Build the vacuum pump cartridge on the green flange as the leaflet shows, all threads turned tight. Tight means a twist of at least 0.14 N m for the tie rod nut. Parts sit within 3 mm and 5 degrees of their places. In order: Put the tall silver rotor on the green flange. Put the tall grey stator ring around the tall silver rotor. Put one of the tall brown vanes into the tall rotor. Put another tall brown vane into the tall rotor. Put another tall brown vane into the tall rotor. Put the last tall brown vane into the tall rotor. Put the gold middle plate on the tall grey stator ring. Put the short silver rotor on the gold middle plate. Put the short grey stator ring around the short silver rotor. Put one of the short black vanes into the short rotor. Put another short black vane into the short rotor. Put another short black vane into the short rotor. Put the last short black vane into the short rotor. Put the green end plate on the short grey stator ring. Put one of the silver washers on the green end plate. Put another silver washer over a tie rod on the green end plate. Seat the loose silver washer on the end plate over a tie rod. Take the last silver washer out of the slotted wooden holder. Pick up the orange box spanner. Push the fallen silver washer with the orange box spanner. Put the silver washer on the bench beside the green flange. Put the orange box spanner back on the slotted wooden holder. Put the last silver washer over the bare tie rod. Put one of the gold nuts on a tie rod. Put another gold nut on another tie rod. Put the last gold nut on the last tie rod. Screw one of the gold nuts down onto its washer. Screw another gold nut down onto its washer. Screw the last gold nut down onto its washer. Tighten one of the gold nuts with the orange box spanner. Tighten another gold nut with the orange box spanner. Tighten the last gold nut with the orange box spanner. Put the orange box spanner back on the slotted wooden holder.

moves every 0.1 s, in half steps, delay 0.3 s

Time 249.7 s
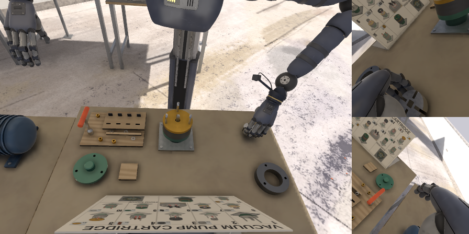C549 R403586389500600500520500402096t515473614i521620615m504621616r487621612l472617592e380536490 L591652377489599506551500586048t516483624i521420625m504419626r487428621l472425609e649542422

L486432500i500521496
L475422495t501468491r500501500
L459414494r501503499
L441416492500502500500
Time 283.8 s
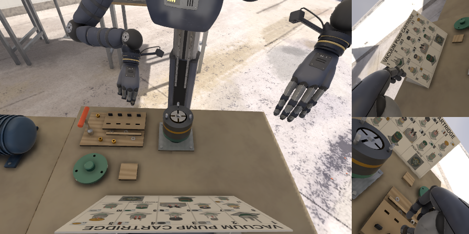C549 R471637388486599494507495400005t515532624i515561625m506544574r490540566l478539559e407602458 L583586346500600500562500578096t515526614i521379615m504379616r488378612l472383593e650534426

R508538504499504503500e516512509
R506532501498504501500e512508507
R501526502498502501500e506506505
R501524502498502501500
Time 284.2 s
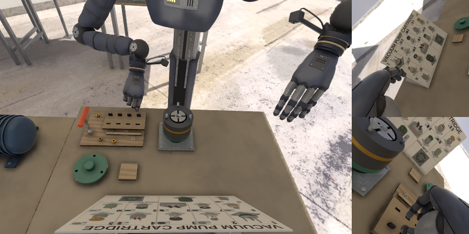C549 R472645389484599494504494400005t515532624i515561625m506544574r490540566l478539559e410605460 L583586346500600500562500578096t515526614i521379615m504379616r488378612l472383593e650533426

R501522502
R500518500
R500514500
R500512500
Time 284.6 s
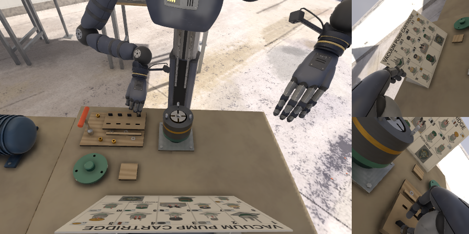C549 R473651389483598493502493400005t515532624i515561625m506544574r490540566l478539559e412606461 L583586346500600500562500578096t515526614i521379615m504379616r488378612l472383593e650534426

R500510500
R500506500
hold
hold
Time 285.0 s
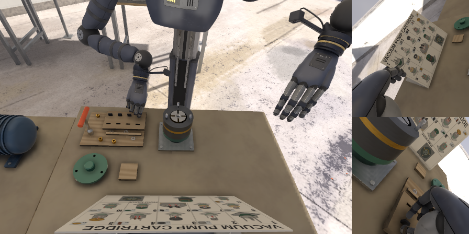C549 R473654389483598493502493400005t515532624i515561625m506544574r490540566l478539559e412607462 L583586346500600500562500578096t515526614i521379615m504379616r488378612l472383593e650534426

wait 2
Rt500505500i500497500
hold
Ri500496500
Rt501505500i501496500
Ri501496500
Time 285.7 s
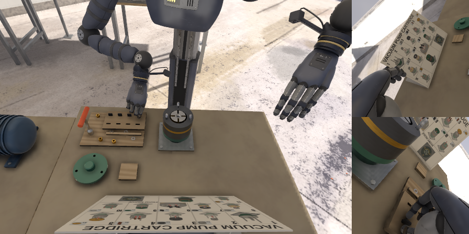C549 R473654389483598493502493400003t514534624i516560625m506544574r490540566l478539559e412607462 L583586346500600500562500578096t515526614i521379615m504379616r488378612l472383593e650534426

Rt501505500i501496500
Rt501501499i500499500
Rt501506498i500496498m500500498r500500498
R499496498i500495498m500500497r500500497l501500497
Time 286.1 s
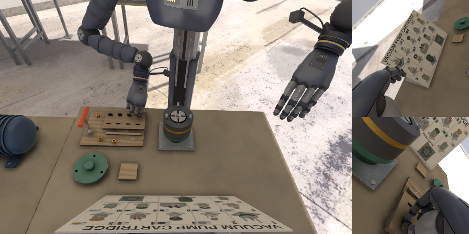C549 R473654389483598493502493400000t514537625i517556626m506544574r490540566l478539559e412607462 L583586346500600500562500578096t515526614i521379615m504379616r488378612l472383593e650534426

R500482500t501507498m500500497
R500466500t501506498m500500497r500500497
R502452499498502501500t501504499i501496499m500500497r500500497l500501498
R508440497m500500497e506502477
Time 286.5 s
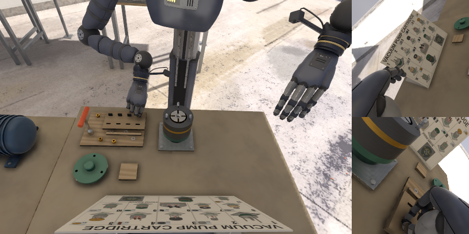C549 R473653389483598493502493400000t514539624i516555625m506544572r490540564l479539557e412607461 L583586346500600500562500578096t515526614i521379615m504379616r488378612l472383593e650534426

R517428493r499501498e514506464
R530422484500502500500e535514452
R551420475e562524434
R570428467498504501500e585526418
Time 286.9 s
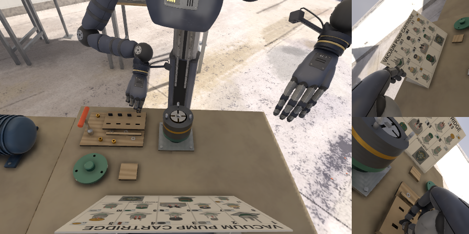C549 R475640389483598492502492400000t515539624i517555625m506544568r490540561l479540555e413607457 L583586346500600500562500578096t515526614i521379615m504379616r488378612l472383593e650534426

R582440461e599520414
R591454455498502501500e604512418
R595464455e604502425
R592468457497502499500e599492435
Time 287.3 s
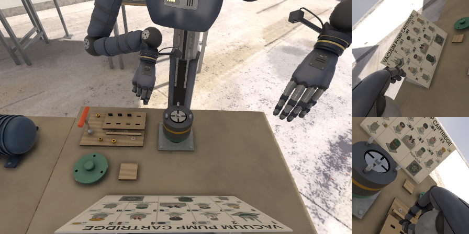C549 R487625383483598492499491400000t515539624i517555625m506544568r490541560l479540555e430612440 L583586346500600500562500578096t515526614i521379615m504379616r488378612l472383593e650533426

R584470460e591486445
R574478467499502498500e572480453
R560492474e546476457
R541508482497502499500e518478466
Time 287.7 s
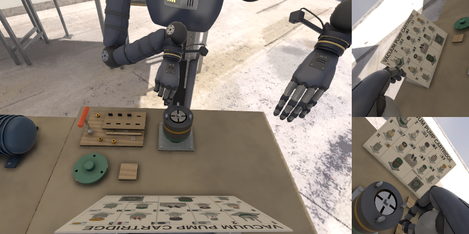C549 R507617373482598491498490401000t515539624i517555625m506544568r490541560l479540555e452611426 L583586346500600500562500578096t515526614i521379615m504379616r488378612l472383593e650534426

R518522490e494484477
R503522498e484490487
R497512499
hold
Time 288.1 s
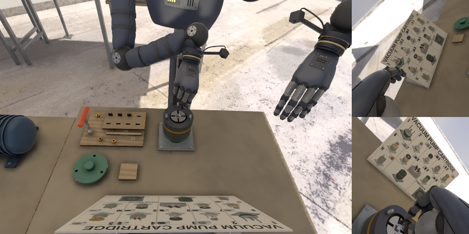C549 R519618368482598490496489401000t515539624i517555625m506544568r490541560l479540555e458606418 L583586346500600500562500578096t515526614i521379615m504379616r488378612l472383593e650534426

hold
hold
hold
R498500501
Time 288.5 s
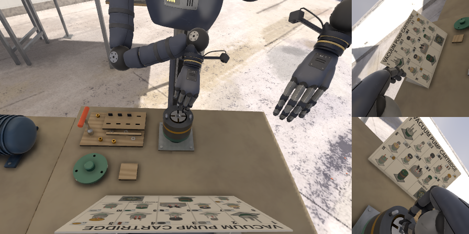C549 R519619368482598490496489401000t515539624i517555625m506544568r490541560l479540555e456606417 L583586346500600500562500578096t515526614i521379615m504379616r488378612l472383593e650534426

hold
hold
R501508502503500501500e498498497
R501514502504500499500e494496495
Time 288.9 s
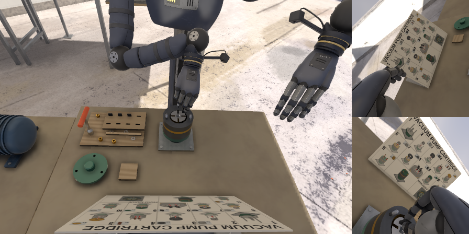C549 R519619368482598490496489401000t515539624i517555625m506544568r490541560l479540555e456606418 L583586346500600500562500578096t515526614i521379615m504379616r488378612l472383593e650534426

R500516500e492498498
R500516500
R500512500
R500510500
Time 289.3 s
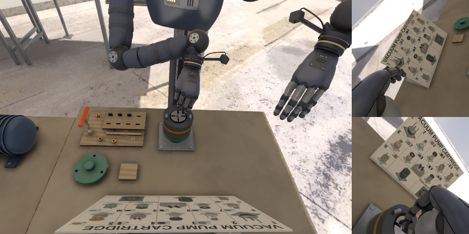C549 R519622368483598492496491400000t515539624i517555625m506544568r490541560l479540555e455605417 L583586346500600500562500578096t515526614i521379615m504379616r488378612l472383593e650534426

R500508500 L500500500
R500506500
R498506501
hold
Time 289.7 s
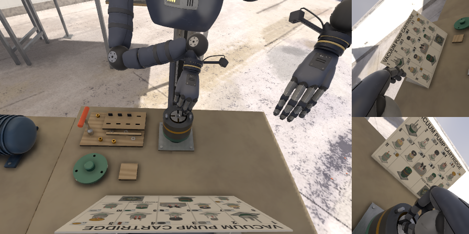C549 R519624368483598492496491400000t515539624i517555625m506544568r490541560l479540555e455606418 L583586346500600500562500578096t515526614i521379615m504379616r488378612l472383593e650534426

R500502500
hold
hold
R498508501
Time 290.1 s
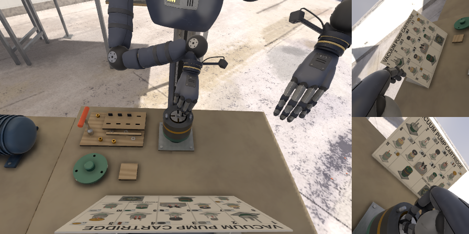C549 R519625368483598492496491400000t515539624i517555625m506544568r490541560l479540555e455606418 L583586346500600500562500578096t515526614i521379615m504379616r488378612l472383593e650534426

R498516501
R498512501
hold
R497504499
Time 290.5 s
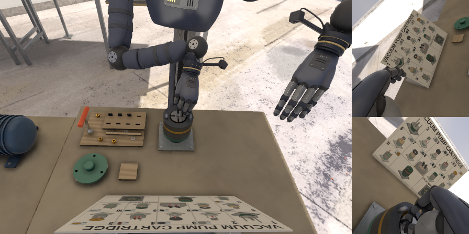C549 R519627368483598492496491400000t514539624i517555625m506544568r490541560l479540555e454607419 L583586346500600500562500578096t515526614i521379615m504379616r488378612l472383593e650534426

hold
hold
Rt501503499i500494498
hold
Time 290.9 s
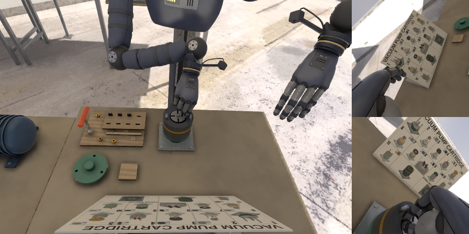C549 R519627368483598492496491400000t514539624i517555626m506544568r490541560l479540555e454607419 L583586346500600500562500578096t515526614i521379615m504379616r488378612l472383593e650534426

Rt501504499i501493498m500500499l500500499
Rr500501499
Ri501494498m500500499
Rm500500499
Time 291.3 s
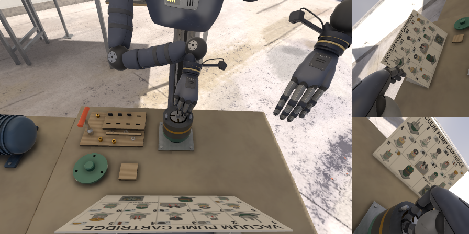C549 R519627368483598492496491400000t514539624i516555626m506544567r490541560l478540554e454607419 L583586346500600500562500578096t515526614i521379615m504379616r488378612l472383593e650534426

Rt501504499i501495498
Rt500501500i500498500
Rt500499500i500501500m500500501
Rt500498500i500502500
Rt500496500i500503500
Rt500495500i499504500
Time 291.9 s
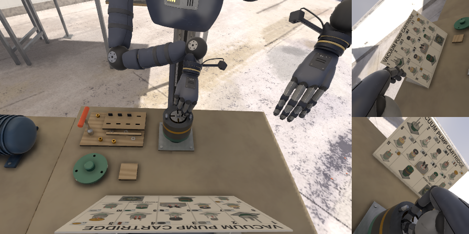C549 R519627368483598492496491400000t514539624i516556626m506544567r490542560l478540554e454607419 L583586346500600500562500578096t515526614i521379615m504379616r488378612l472383593e650534426

Rt501493501i499504500m500500502r500500502l500500502
Rt501492501m500499503r500500503l501498503
Rt502492501m500499504
Rt502492501m500499503r500500502l501499503
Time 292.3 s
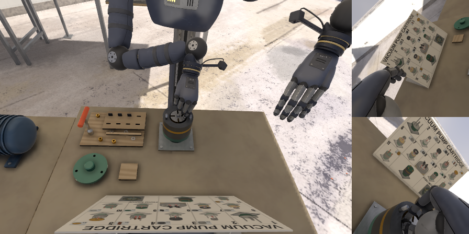C549 R519627368483598492496491400000t514537623i516559626m506544568r490542560l478540554e454607419 L583586346500600500562500578096t515526614i521379615m504379616r488378612l472383593e650534426

R498502501t502493501m500500502r500500502
R497486502m500501502r500500502
R495466503t502493502l500500501
R482452505t500499501r500499501
